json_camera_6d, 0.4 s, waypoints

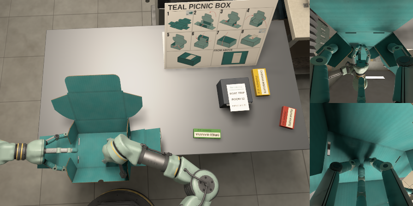R -178 202 978, -30 24 92, -94 -25 -25, 13, tips 0 -12 145, 14 8 147, -13 8 146. L -327 188 918, 88 9 46, -26 -72 65, 130, tips 0 77 147, 62 -35 149, -61 -35 149. Base. Camera 1016, 0 -25 -97
{"right": {"position": [-0.178, 0.202, 0.978], "rotation": [-0.170, 0.940, -0.295, -0.938, -0.246, -0.245], "gripper": 0.013, "thumb": [0.000, -0.012, 0.145], "index": [0.014, 0.008, 0.147], "middle": [-0.013, 0.008, 0.146]}, "left": {"position": [-0.327, 0.188, 0.918], "rotation": [-0.390, 0.692, 0.607, -0.261, -0.715, 0.648], "gripper": 0.130, "thumb": [0.000, 0.077, 0.147], "index": [0.062, -0.035, 0.149], "middle": [-0.061, -0.035, 0.149]}, "base": [0.000, 0.000, 0.000]}

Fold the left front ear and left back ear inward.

{"right": {"position": [-0.178, 0.205, 0.988], "rotation": [-0.169, 0.939, -0.301, -0.937, -0.247, -0.245], "gripper": 0.027, "thumb": [0.000, -0.034, 0.152], "index": [0.014, 0.008, 0.146], "middle": [-0.014, 0.008, 0.146]}, "left": {"position": [-0.264, 0.186, 0.926], "rotation": [-0.360, 0.691, 0.627, -0.243, -0.718, 0.652], "gripper": 0.133, "thumb": [0.000, 0.077, 0.148], "index": [0.065, -0.037, 0.149], "middle": [-0.065, -0.037, 0.148]}, "base": [0.000, 0.000, 0.000]}
